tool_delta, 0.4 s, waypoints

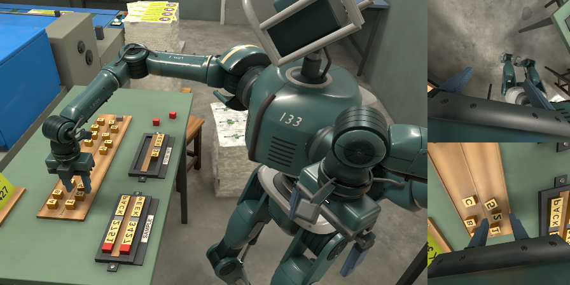R -362 699 659, 1 100 1, 100 -1 -7, 44. L 189 447 323, 0 100 0, -50 0 87, 110. Base. Camera 1639, 2 62 79, 100 -4 0

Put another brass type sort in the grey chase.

R497496502501500500500 L500500500 B500500500
